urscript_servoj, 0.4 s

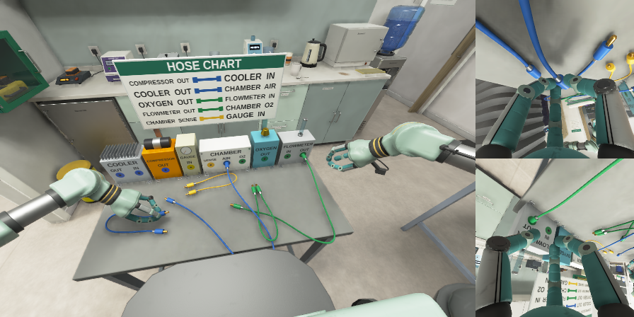R joints 67 84 -75 106 107 -55 -74, 496 -434 1027, 51 29 -81, -34 93 12, 18, tips 0 -34 146, 8 4 147, -7 4 147. L joints 55 58 -72 96 129 -79 -131, 437 235 904, -11 -58 -81, 99 -2 -12, 6, tips 0 23 144, 4 -3 147, -5 -1 147. Torso joints 447. Base. Camera 106 -13 1485, 70 -11 -70, -15 -99 0
servoj([1.1772, 1.4693, -1.3113, 1.8498, 1.8628, -0.9626, -1.2970]) # right
rq_move(223) # right
set_thumb([0.000, -0.034, 0.146]) # right
set_index([0.008, 0.004, 0.147]) # right
set_middle([-0.007, 0.004, 0.147]) # right
servoj([0.9598, 1.0137, -1.2532, 1.6699, 2.2464, -1.3736, -2.2804]) # left
rq_move(244) # left
set_thumb([0.000, 0.023, 0.144]) # left
set_index([0.004, -0.003, 0.147]) # left
set_middle([-0.005, -0.001, 0.147]) # left
set_torso([0.447])
set_base([0.000, 0.000, 0.0000])

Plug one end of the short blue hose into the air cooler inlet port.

servoj([1.1799, 1.4689, -1.3098, 1.8495, 1.8649, -0.9679, -1.2945]) # right
set_thumb([0.000, -0.035, 0.147]) # right
set_index([0.007, 0.004, 0.146]) # right
set_middle([-0.007, 0.004, 0.146]) # right
servoj([0.9651, 1.1173, -1.2572, 1.7597, 2.0932, -1.1296, -2.0183]) # left
rq_move(191) # left
set_thumb([0.000, -0.003, 0.129]) # left
set_index([-0.032, 0.018, 0.109]) # left
set_middle([0.032, 0.019, 0.109]) # left
set_torso([0.445])
set_base([0.000, 0.000, -0.0002])
